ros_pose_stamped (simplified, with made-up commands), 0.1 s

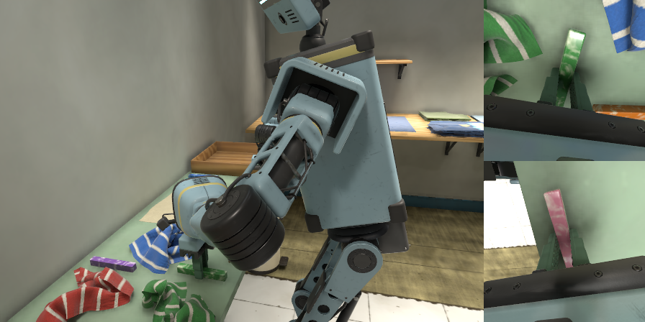R 237 -227 19, 0 1 -100, 99 15 1, 18. L 281 324 14, 0 -1 -100, -3 -100 1, 18. Base. Camera -40 988 548, 28 -90 -32, -96 -28 -3
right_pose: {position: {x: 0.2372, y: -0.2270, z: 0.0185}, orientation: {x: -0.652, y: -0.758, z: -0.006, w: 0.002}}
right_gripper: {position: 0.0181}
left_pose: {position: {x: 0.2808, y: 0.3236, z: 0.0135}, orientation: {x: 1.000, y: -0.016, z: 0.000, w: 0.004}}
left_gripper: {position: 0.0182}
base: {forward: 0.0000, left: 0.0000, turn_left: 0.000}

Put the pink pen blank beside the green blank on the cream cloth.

right_pose: {position: {x: 0.2371, y: -0.2270, z: 0.0187}, orientation: {x: -0.652, y: -0.758, z: -0.006, w: 0.003}}
right_gripper: {position: 0.0000}
left_pose: {position: {x: 0.2798, y: 0.3235, z: 0.0365}, orientation: {x: 1.000, y: -0.016, z: 0.000, w: 0.004}}
left_gripper: {position: 0.0000}
base: {forward: -0.0001, left: -0.0001, turn_left: 0.000}
